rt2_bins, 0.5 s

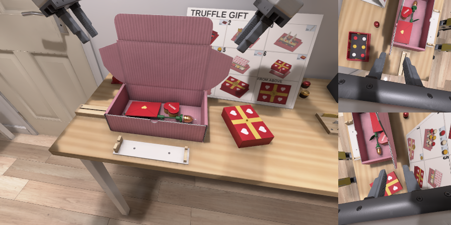R 564 -104 1035, -1 45 -89, 100 1 -1, 35. L 550 311 1037, 0 -46 -89, -100 0 0, 38. Base. Head 9 45. Camera 121 13 1198, 70 11 -70, 16 -99 0

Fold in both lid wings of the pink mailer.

0 128 128 128 128 128 128 173 134 128 128 128 128 128 167 128 128 128 128 128
